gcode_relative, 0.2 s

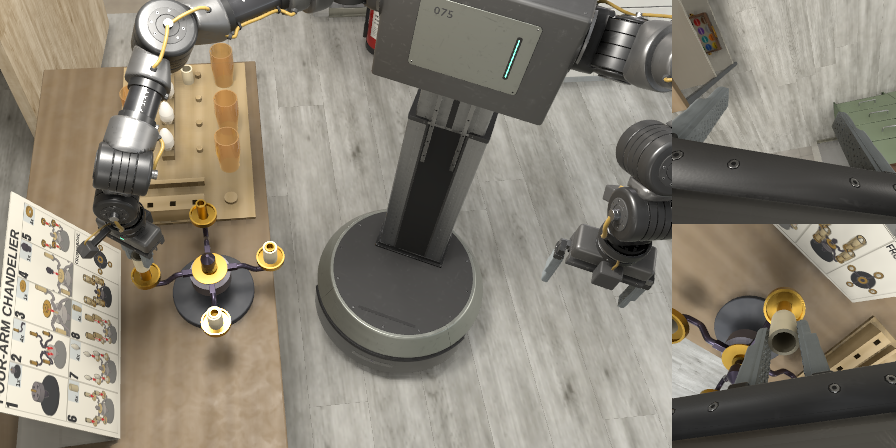R 610 -469 201, 0 0 -100, -15 -99 0, 28. L 506 291 444, 0 0 -100, 0 100 0, 110. Base. Camera 1109 33 1369, -52 -13 -85, -34 94 6

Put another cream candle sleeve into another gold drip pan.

T1 G91 G1 X0.5 Y-0.4 Z-2.0 A0.0 B0.0 C0.0 S21.5
